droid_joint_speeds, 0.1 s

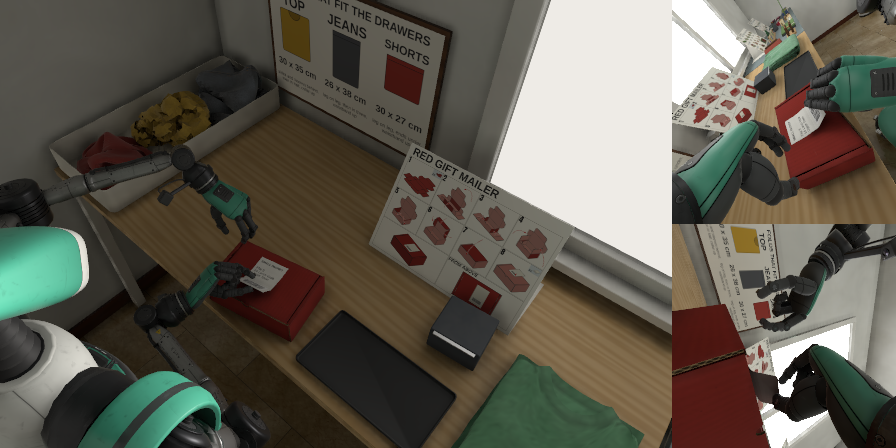R joints 28 1 -73 85 -77 -103 50, 454 -8 899, 56 -75 -35, 67 16 72, 6, tips 14 31 124, 16 62 126, 6 43 74, -10 40 66, -21 39 60. L joints 74 39 -72 79 104 -65 -53, 544 91 920, 1 -4 -100, -10 99 -4, 40, tips 15 -19 124, 24 -74 125, 6 -74 126, -10 -40 66, -21 -39 60. Torso joints 272. Base. Camera -21 -493 1854, 57 31 -76, 49 -87 1

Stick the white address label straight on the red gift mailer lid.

[0.00, 0.02, 0.00, 0.02, 0.01, 0.00, 0.00, 0.93, 0.011, -0.001, 0.000, 0.000, 0.000, 0.000, 0.000, 0.000, 0.000, 0.000, 0.000, 0.000, 0.000, 0.000, 0.000, -0.05, -0.41, -0.12, -0.02, -0.28, 0.25, 0.35, 0.59, 0.000, 0.000, 0.000, 0.000, 0.000, 0.000, 0.000, 0.000, 0.000, 0.000, 0.000, 0.000, 0.000, 0.000, 0.000, 0.000, 0.000, 0.000, 0.00]
